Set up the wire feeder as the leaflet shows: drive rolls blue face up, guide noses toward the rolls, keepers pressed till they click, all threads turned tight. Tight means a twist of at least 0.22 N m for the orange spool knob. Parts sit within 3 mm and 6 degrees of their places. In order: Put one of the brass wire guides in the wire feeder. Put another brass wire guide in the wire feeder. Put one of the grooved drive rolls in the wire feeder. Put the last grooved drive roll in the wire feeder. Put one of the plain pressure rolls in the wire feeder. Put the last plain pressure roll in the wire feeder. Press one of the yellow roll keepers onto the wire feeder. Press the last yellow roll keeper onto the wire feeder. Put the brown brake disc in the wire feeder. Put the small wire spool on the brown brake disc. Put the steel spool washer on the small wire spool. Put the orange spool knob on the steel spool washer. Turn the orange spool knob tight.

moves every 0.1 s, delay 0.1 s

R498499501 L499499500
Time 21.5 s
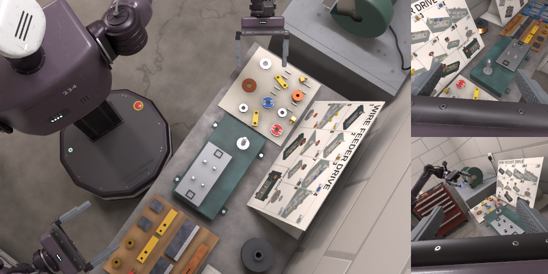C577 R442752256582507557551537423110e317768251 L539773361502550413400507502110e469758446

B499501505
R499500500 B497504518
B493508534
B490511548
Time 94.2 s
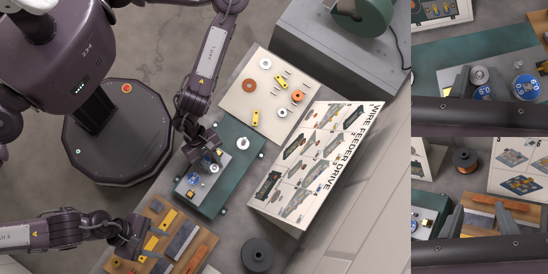C577 R474794243568570479470500405047e353752245 L509830299539574445419500441029e516751401

L499500502500500500510
L499500502500500500508
hold
hold
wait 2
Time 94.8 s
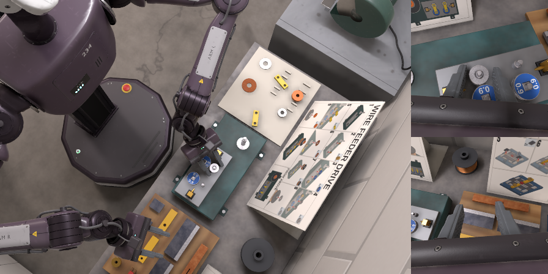C577 R474794243568570479470500405047e353753245 L508830300539574446419500441037e516751401

L500494501
L500485501
L503473503499499500505e502487504
L507463507499498499500e500481507
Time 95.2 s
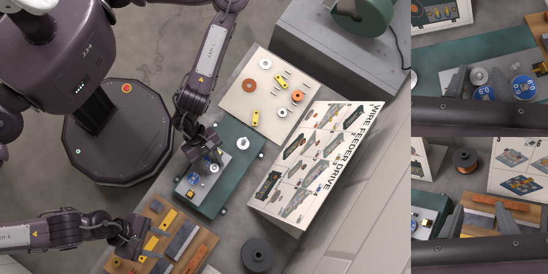C577 R474794243568570479470500405047e353753245 L509826300539574446419500441037e516750402

L514458513500495499500
L522458520500491500500
L529462525499489499500
L534468529499488499500
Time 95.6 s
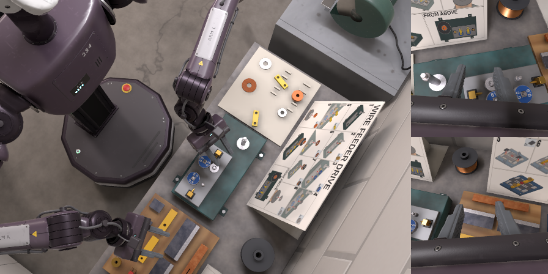C577 R474794243569570479470500405047e353752245 L516808306545573449425500434042e517741407

L537476533500488499500
L539484535500488499500
L541492536499488499500e495497530
L542498536499488499500
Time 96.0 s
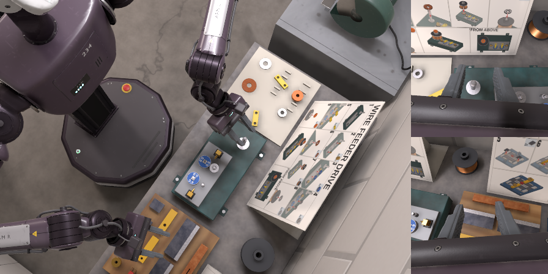C577 R474794243569570479470500405047e353752245 L533799320555572457438500421042e516738419

L540505536500488499500
L538514535500488499500
L536523533499488499500
L531531529499488498500
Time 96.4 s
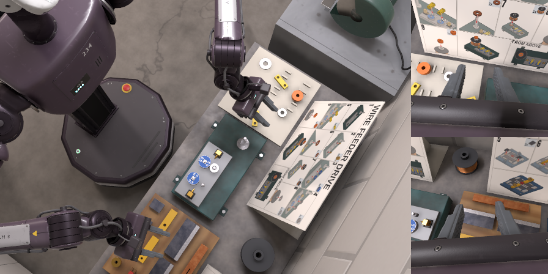C577 R474794243568570479470500405047e353752245 L551804335562571468454500411042e513739431

L526536525500489498500
L523539522500490499500e500511499
L518537518499491499500e501510497
L512531513499493499500e502510495
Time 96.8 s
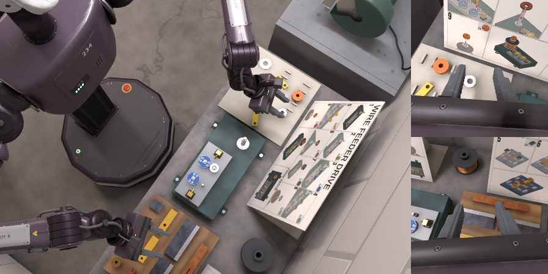C577 R474794243568570479470500405047e353752245 L563820346568570478469501405042e512745434

L506525508
L502519503500499500500
L500513501
hold
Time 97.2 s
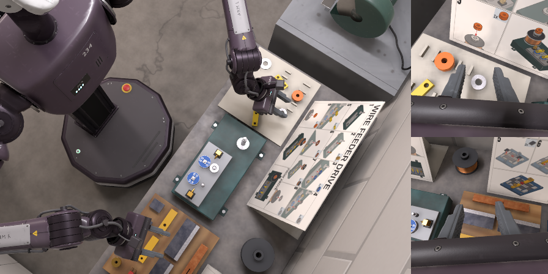C577 R474794243568570479470500405047e353753245 L566831349569570482474500403042e513749433

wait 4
L499499500
hold
hold
hold
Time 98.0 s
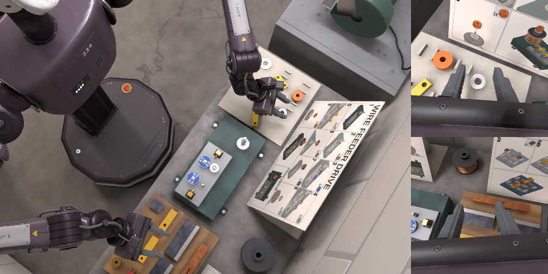C577 R474794243568570479470500405047e353753245 L566832349569570482474500403042e513749433

L498507501
L498514501
L499517501499500500500
L499516500
L499515501
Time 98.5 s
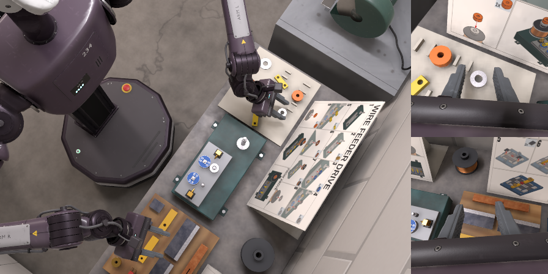C577 R474794243568570479470500405047e353753245 L566838349569570481474500403042e513752431

L499512501500500500500
L499506501
hold
hold
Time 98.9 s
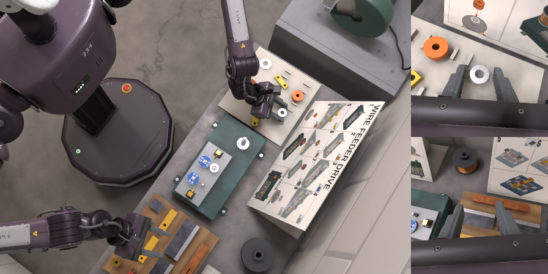C577 R474794243568570479470500405047e353753245 L566842349569570481474500403042e513753430

L499499500500500500475
hold
hold
hold
hold
